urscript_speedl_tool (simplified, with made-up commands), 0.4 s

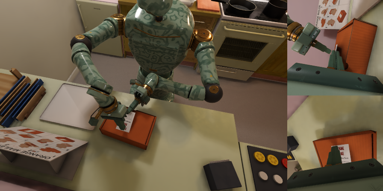R -72 604 250, 32 91 -27, -88 39 29, 0. L -48 618 337, -59 15 -80, 9 99 12, 0. Base. Camera 711, 3 82 57, 100 -4 0

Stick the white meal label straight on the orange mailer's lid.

right: speedl(in_tool([-0.009, 0.022, 0.053, -0.01, 0.00, 0.01]), a=5)
right: rq_move(255)
left: speedl(in_tool([0.000, 0.000, 0.000, 0.00, 0.00, 0.00]), a=5)
left: rq_move(255)
set_base([0.000, 0.000, 0.000])
